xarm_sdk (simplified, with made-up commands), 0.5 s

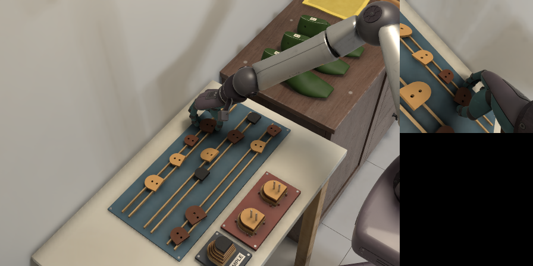R 673 -30 17, 2 0 -100, 97 25 2, 47, tips 15 16 125, 23 78 126, 6 78 125, -10 40 66, -21 39 59. Base. Camera 29 710 1211, 42 -46 -78, -79 -61 -6
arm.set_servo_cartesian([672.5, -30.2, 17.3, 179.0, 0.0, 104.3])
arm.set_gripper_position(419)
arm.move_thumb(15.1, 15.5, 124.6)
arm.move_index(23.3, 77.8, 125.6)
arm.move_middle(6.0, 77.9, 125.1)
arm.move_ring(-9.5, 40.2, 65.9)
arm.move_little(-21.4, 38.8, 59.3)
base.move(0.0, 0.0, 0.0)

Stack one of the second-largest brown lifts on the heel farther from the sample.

arm.set_servo_cartesian([669.9, -29.2, 25.0, 179.0, 0.0, 104.3])
arm.set_gripper_position(243)
arm.move_thumb(16.0, 32.1, 121.7)
arm.move_index(23.4, 69.8, 124.6)
arm.move_middle(6.0, 70.3, 123.7)
arm.move_ring(-9.5, 40.2, 62.9)
arm.move_little(-20.9, 39.3, 56.8)
